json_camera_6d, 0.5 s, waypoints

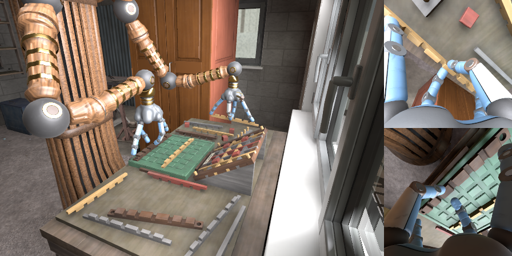R -187 57 1055, 3 91 41, 90 16 -41, 26, tips 0 -22 178, 128 0 171, 0 23 178, -127 0 172. L 236 -67 1371, 0 92 38, -46 34 -82, 5, tips 0 11 178, 127 0 172, 0 -13 179, -130 0 170. Base. Camera 531, -1 -93 -38
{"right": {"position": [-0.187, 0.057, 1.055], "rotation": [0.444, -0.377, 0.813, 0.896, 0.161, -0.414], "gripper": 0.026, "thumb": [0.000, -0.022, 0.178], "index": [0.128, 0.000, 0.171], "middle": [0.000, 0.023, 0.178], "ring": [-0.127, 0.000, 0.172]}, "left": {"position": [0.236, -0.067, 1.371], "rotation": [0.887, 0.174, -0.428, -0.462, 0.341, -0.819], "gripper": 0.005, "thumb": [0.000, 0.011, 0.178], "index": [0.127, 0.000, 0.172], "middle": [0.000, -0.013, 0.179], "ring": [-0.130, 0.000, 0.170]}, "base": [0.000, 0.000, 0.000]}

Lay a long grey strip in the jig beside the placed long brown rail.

{"right": {"position": [-0.197, 0.086, 0.959], "rotation": [0.711, -0.292, 0.640, 0.703, 0.262, -0.661], "gripper": 0.028, "thumb": [0.000, -0.023, 0.179], "index": [0.145, 0.000, 0.158], "middle": [0.000, 0.024, 0.179], "ring": [-0.145, 0.000, 0.159]}, "left": {"position": [0.166, -0.077, 1.291], "rotation": [0.661, 0.289, -0.692, -0.750, 0.256, -0.610], "gripper": 0.000, "thumb": [0.000, -0.012, 0.162], "index": [0.130, 0.000, 0.171], "middle": [0.000, 0.022, 0.151], "ring": [-0.121, 0.000, 0.175]}, "base": [0.000, 0.000, 0.000]}
